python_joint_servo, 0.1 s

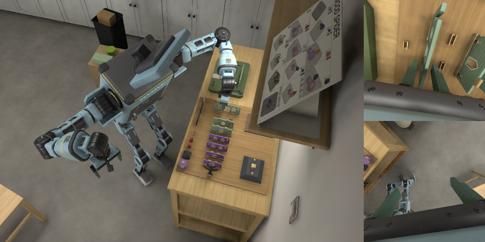R joints 169 77 -113 111 -67 115 -144, 355 -431 387, 0 0 -100, 0 -100 0, 110. L joints 121 83 -115 126 81 -76 74, 356 392 85, 0 0 -100, 49 -87 0, 31. Torso joints 440. Base. Camera 1019 -601 1634, -41 38 -83, 69 72 -1
right.servo_j([2.951, 1.350, -1.974, 1.934, -1.164, 2.011, -2.508])
right.gripper.move(0.110)
left.servo_j([2.109, 1.443, -2.005, 2.202, 1.412, -1.324, 1.286])
left.gripper.move(0.031)
torso.move(0.440)
base.move(0.000, 0.000, 0.000)

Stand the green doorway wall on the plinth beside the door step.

left.servo_j([2.089, 1.437, -2.012, 2.194, 1.396, -1.301, 1.289])
